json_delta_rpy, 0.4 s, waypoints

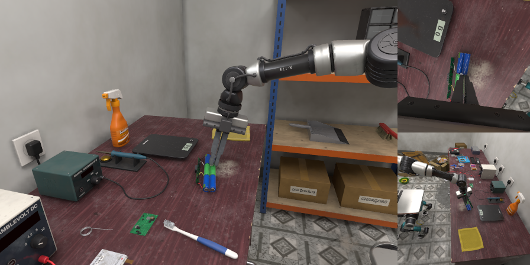R 744 -216 34, 23 6 -97, -95 -22 -24, 4. Camera 576 486 440, 27 -88 -39, -96 -29 -3

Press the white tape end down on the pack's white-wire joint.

{"arm": {"position": {"x": 0.6, "y": 0.6, "z": -9.2}, "rotation": {"roll": -0.6, "pitch": 0.4, "yaw": 0.0}, "grip": 0.06}}
